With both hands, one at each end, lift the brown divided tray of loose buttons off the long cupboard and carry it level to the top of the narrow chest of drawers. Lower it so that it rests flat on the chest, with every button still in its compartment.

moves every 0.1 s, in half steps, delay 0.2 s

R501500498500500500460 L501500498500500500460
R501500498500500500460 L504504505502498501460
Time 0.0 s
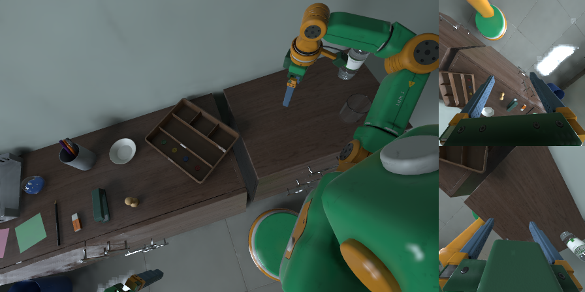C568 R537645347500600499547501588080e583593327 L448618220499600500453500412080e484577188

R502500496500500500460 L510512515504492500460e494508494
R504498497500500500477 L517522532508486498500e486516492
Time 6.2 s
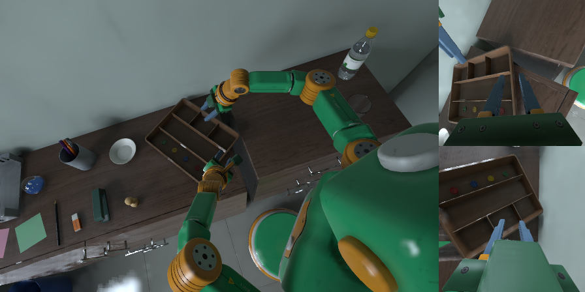C568 R465672349446584510472471592031e548626336 L482684313511575566571540442032e475606234

L488528505
L493518501
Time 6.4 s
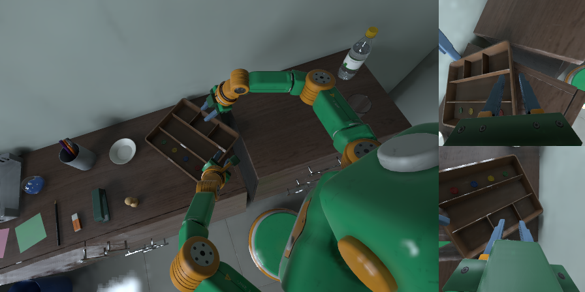C568 R465672348446584510472471592031e548626336 L480689314511575566571540442032e474612235

hold
hold
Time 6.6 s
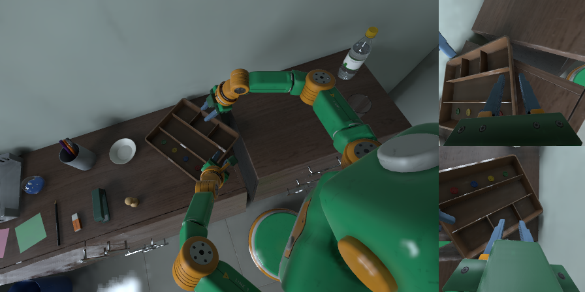C568 R465672348446584510472471592031e548626336 L479691315511575566571541442032e473615235

hold
hold
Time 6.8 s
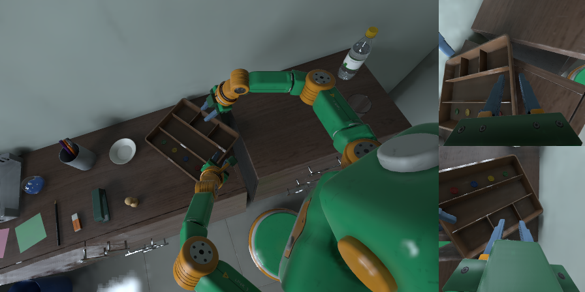C568 R465672348446584510472471592031e548626336 L479691315510575566571541443032e473615235

hold
hold
L504498497
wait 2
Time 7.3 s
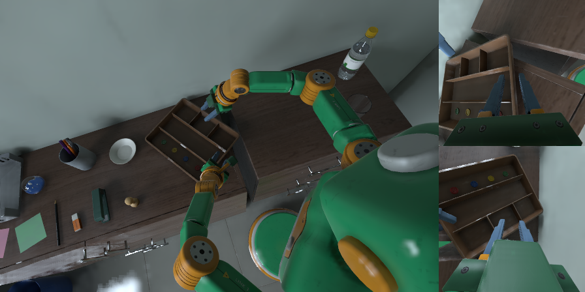C568 R465672348446584510472471592031e548626336 L479691315510575566571541443032e473614235

hold
L502500496500500500497
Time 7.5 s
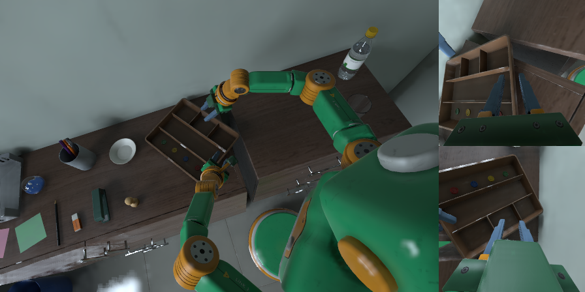C568 R465672348446584510472471592031e548626336 L479691315510575566571541443032e474614235

hold
L502498496502500501497
hold
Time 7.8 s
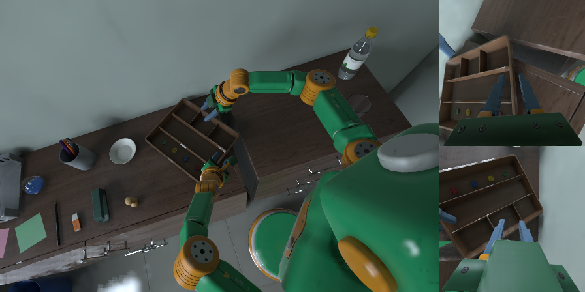C568 R465672348446584510472471592031e548626336 L479691315510575566571541443029e474614235

L502500496500500500497
hold
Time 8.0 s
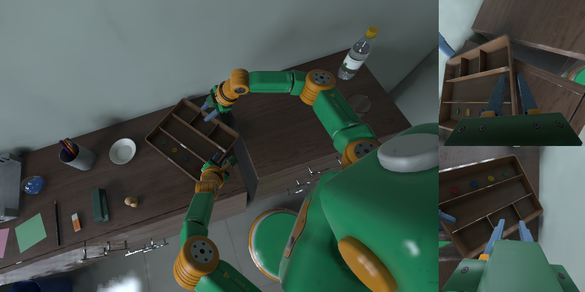C568 R465672348446584510472471592031e548626336 L479691315510574566571541443026e474614235

L502500496500500500497
hold
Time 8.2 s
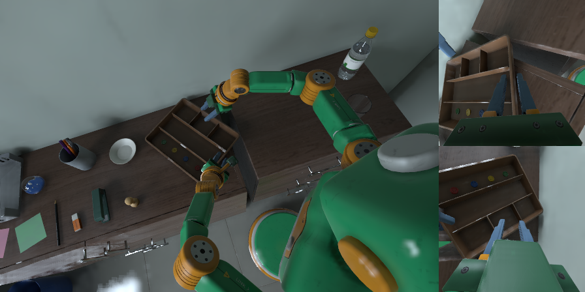C568 R465672348446584510472471592031e548626336 L479691315510574566571541443023e473614235

L504498497500500500497
hold
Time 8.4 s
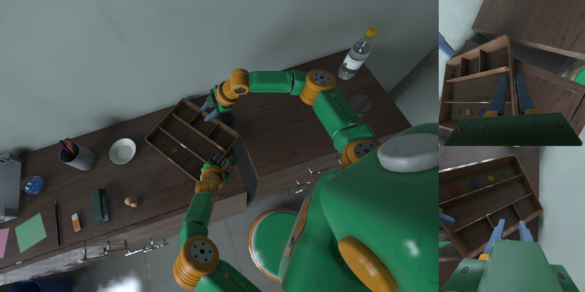C568 R465672348446584510472471592031e548626336 L479691315510574566571541443020e473614235

L502498496500500500497
hold
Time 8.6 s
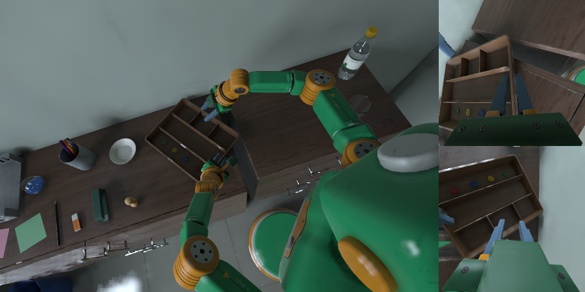C568 R465672348446584510472471592031e548626336 L479691315510575566571541443017e474614235

L502500496500500500497
hold
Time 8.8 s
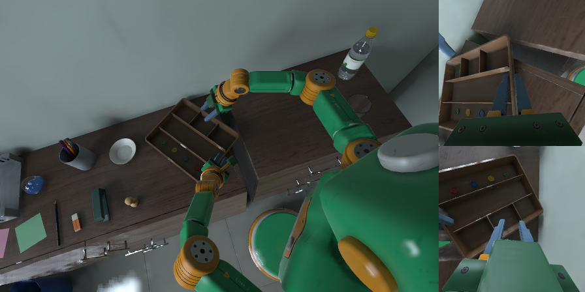C568 R465672348446584510472471592031e548626336 L479691315510575566571541443014e473614235

L502498496502500501497
hold
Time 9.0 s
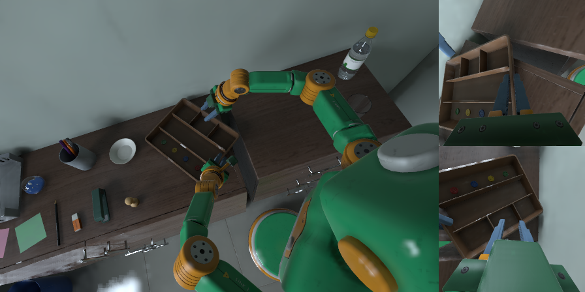C568 R465672348446584510472471592031e548626336 L479691315510575566571541442011e473614235

hold
hold
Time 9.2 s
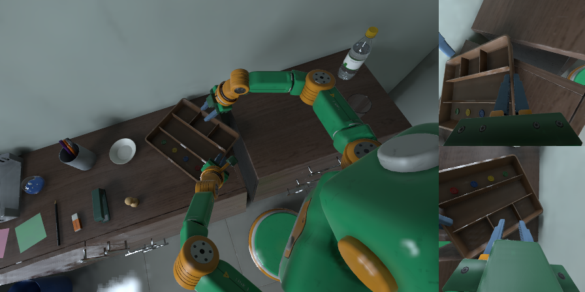C568 R465672349446584510472471592031e548626336 L479691315510574566571541443008e473614235

L502498492500502500500
L500498484500506500500
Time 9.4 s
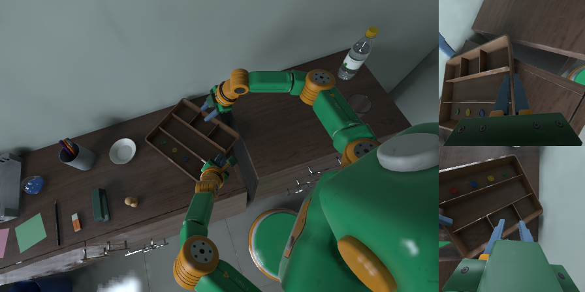C568 R465672348446584510472471592031e548626336 L479691315510574566571541443008e473614235

L495498468502512501500
L488496450502520501500
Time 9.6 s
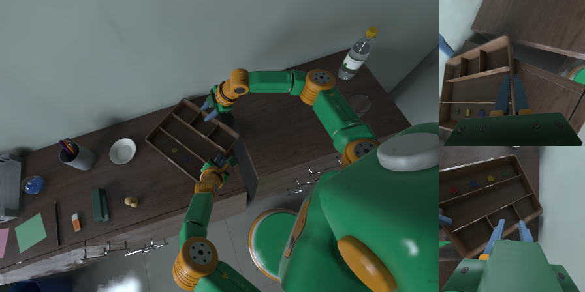C568 R465672349446584510472471592031e548626336 L479691314512575565570540441008e472615233

L483496439502524501500
L478496431502528501500
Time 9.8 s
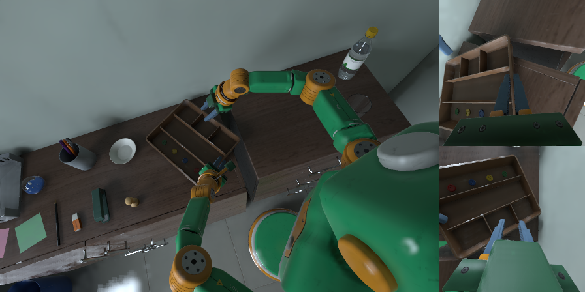C568 R465672349446584510472471592031e548626336 L478691309517575564566540436008e468618227

L474496431502530501500
L469498431502530501500
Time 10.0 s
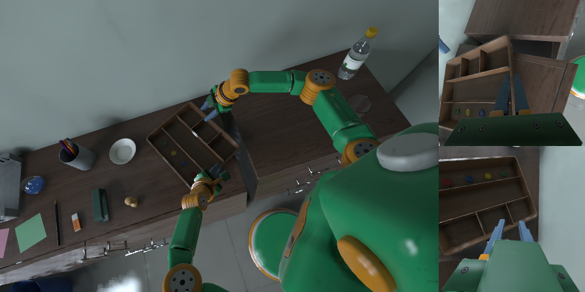C568 R464672348446584510472471592031e548626336 L474691300525575562556541428008e466622218

L465500434502530501500
L462500436502530501500
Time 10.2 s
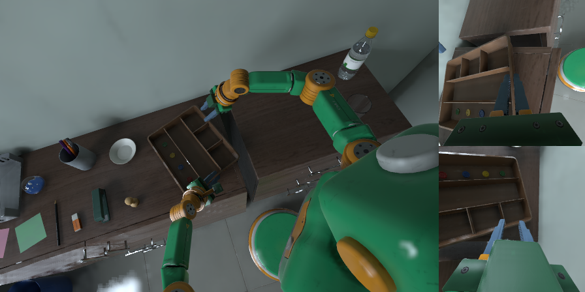C568 R465672348446584510472471592031e548626336 L472691294530575559550541423008e465626212

L459498441502528501500
L460498447502524501500
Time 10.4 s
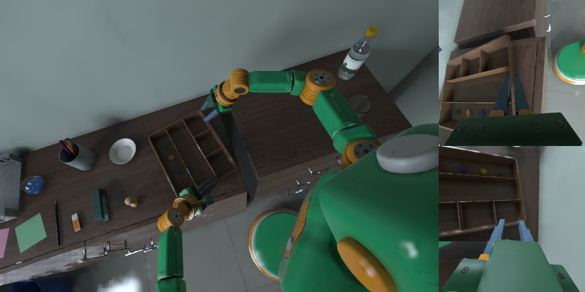C568 R465672348446584510472471592031e548626336 L466691286539575554538540417008e465628209

L467498460502520501500
L477498472502514501500
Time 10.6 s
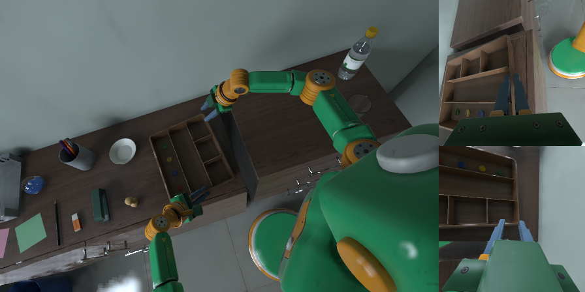C568 R465672348446584510472471592031e548626336 L463691281542574551533540415008e465630210

L488498484502508501500
L497498494
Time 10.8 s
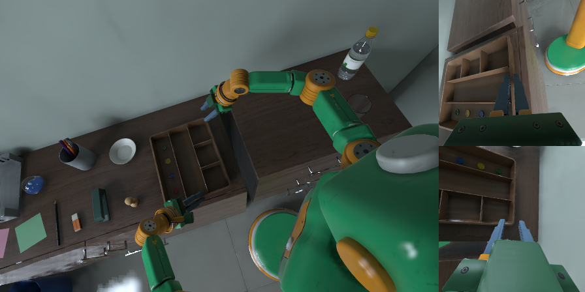C568 R465672348446584510472471592031e548626336 L460691278546574549527540413008e465630212

hold
hold
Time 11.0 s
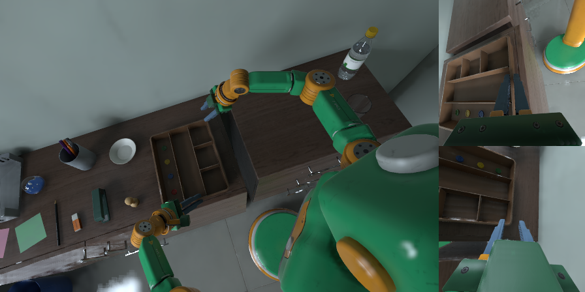C568 R465672348446584510472471592031e548626336 L459691278546574548526540412008e466631213

R496510498
R489524499500498500500
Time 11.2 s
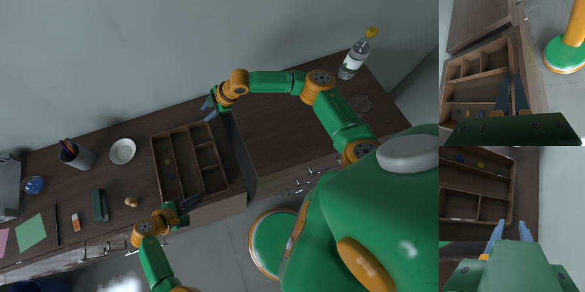C568 R465672348446584510472471592031e549626336 L459691278546574548526540412008e466631213

R480538498
R476548498500498500500
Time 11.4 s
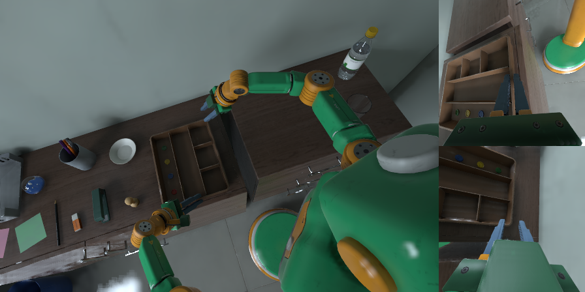C568 R463675349446584509472471592031e547627336 L459691278546574548526540412008e466631213

R475552500502498501500 L501498498504500502500
R477550501
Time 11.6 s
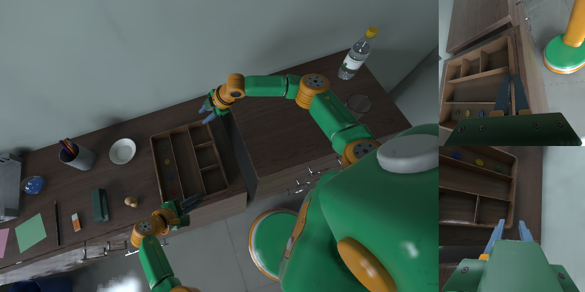C568 R460680349446584509471472591031e544629334 L459691278546574548526540412008e466631213

R477544501 L502496496
R479536500
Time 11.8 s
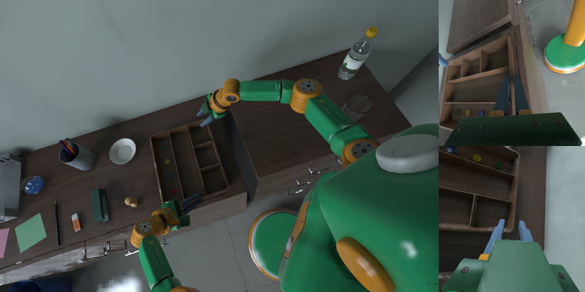C568 R457686349446584509470472591031e540631333 L459691278546574549526541413008e466631213

R487524500
R493514501 L504498497
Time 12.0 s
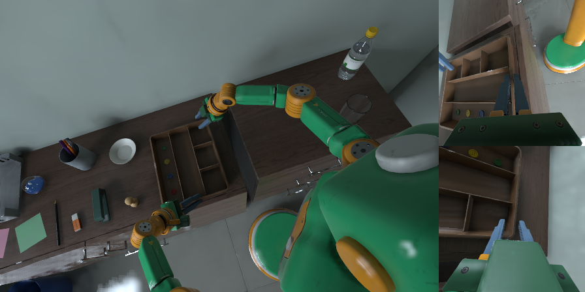C568 R455690349446584509470471591031e537633330 L459691278546574549526541413008e465630212

R498506499
hold
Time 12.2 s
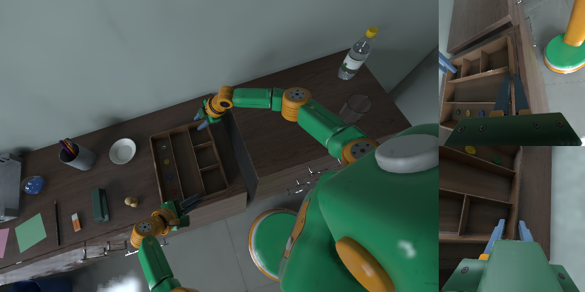C568 R453692350446584509470471591031e535634329 L459691278546574549526541413008e465630212

hold
hold
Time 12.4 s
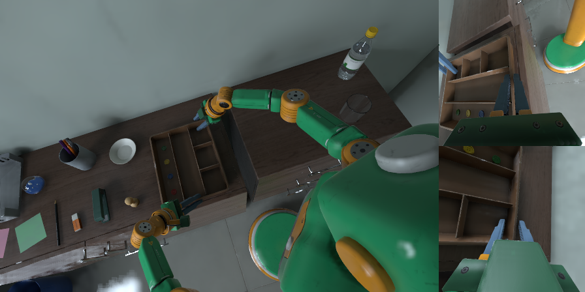C568 R453693350446584509470471591031e535634329 L459691277546574549526541413008e465631212

hold
hold
R504496497
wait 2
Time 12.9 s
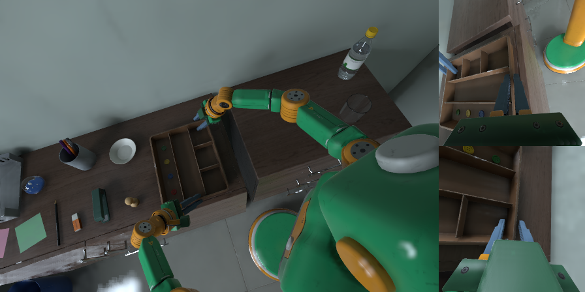C568 R453693350446584509470471591031e535634329 L459691277546574549526541413008e465631212

R502498496
hold
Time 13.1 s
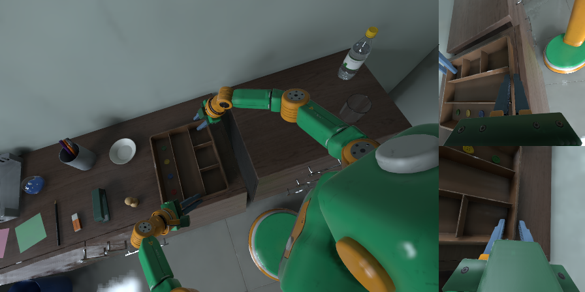C568 R453692350446584509470471591031e535634329 L459691277546574549526541413008e465631212

R502498496500500500496
hold
R504498497500500500496
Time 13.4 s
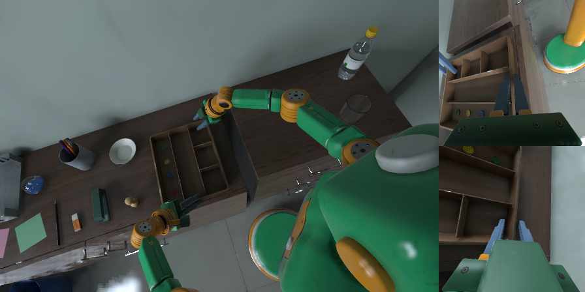C568 R453692350446584509470471591027e535634329 L459691277546574549526541413008e465631212

hold
R504498497500500500496
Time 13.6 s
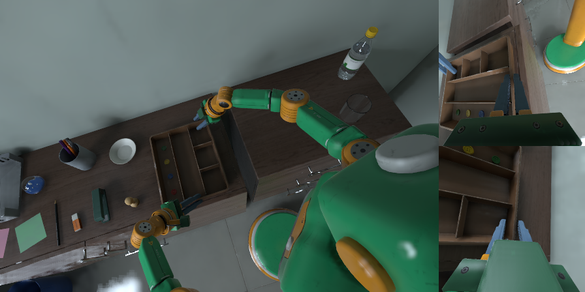C568 R453692350446584509470471591023e535634329 L459691278546574549526541413008e465631212

hold
R502498496500500500496
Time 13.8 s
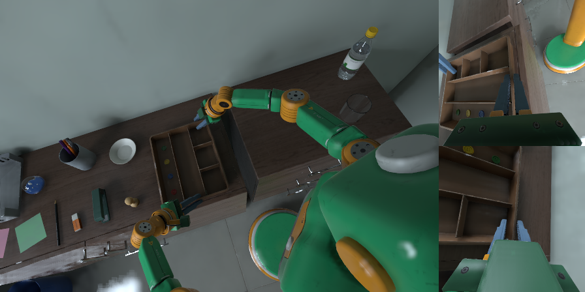C568 R453692350446584509470471591019e535634329 L459691278546574549526541413008e465631212

hold
R503498495500500500496
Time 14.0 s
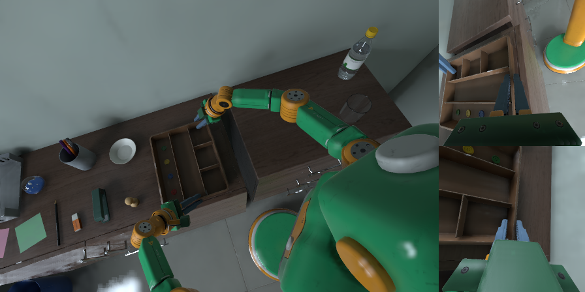C568 R453692350446584509470471591016e535634329 L459691277546574549526541413008e465631212

hold
R502496496 L503494499
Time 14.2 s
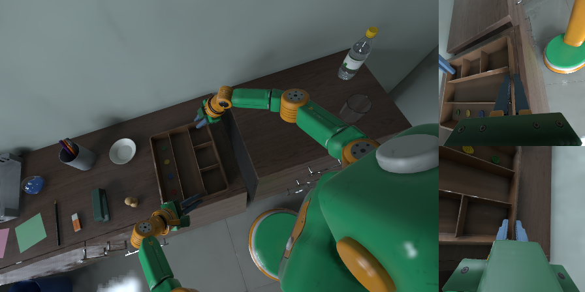C568 R453692350446584508470472591015e535634329 L459691277546574549526541413008e465631212

R502490496 L503488499
R502480496 L503478499
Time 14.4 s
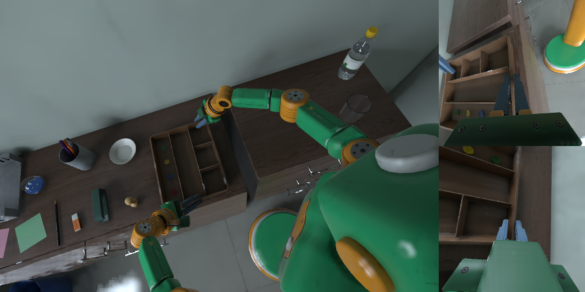C568 R453692350446584508470472591015e535634329 L459691277546574549526541413008e465630212

R503472495 L503470499
R503470495 L504468497
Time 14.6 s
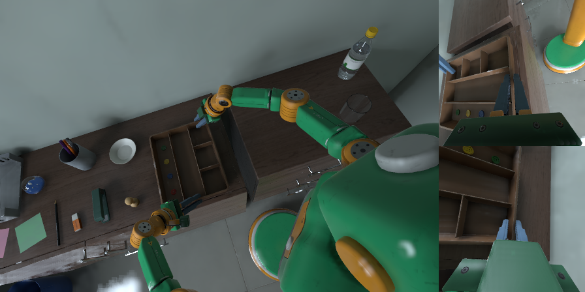C568 R453690350446584508470472591015e535633329 L459689277546574549526541413008e465629211

R503474495 L504472497
R502482496 L503480499
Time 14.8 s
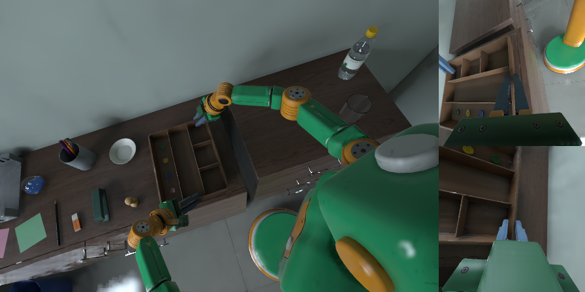C568 R454687350446584508471472591015e536632330 L459685277546575549526541413008e465628210

L503488499
hold
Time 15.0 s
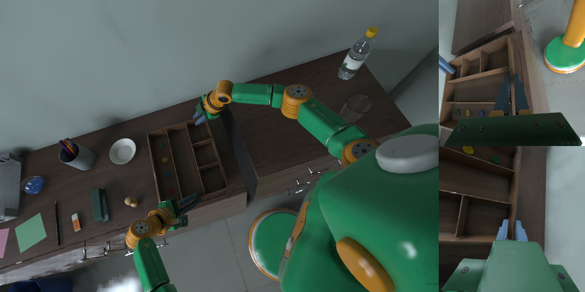C568 R454685350446584508471472591015e536631330 L459684277546575549526541413008e464627210

hold
R512496499 L512494502
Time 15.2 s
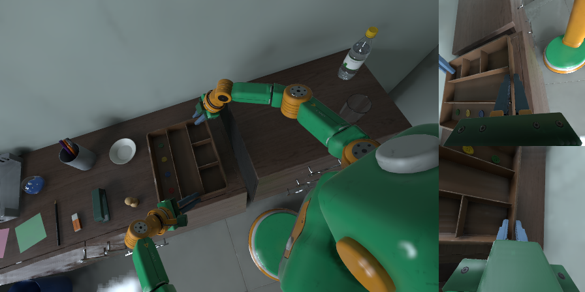C568 R453685350447584508470472591015e536631330 L459683277546575549526541413008e464626210

R525492504 L524492506e496490503
R543492512 L543492514502500501500e496488498
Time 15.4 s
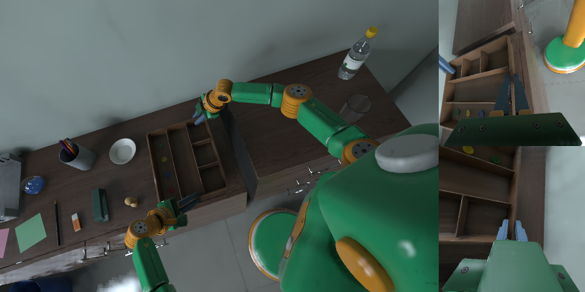C568 R455684350447584508470472591015e536631331 L460683278546574549526541413008e464626209

R559494521 L558492522
R576496527502500501500 L573492528502502501500
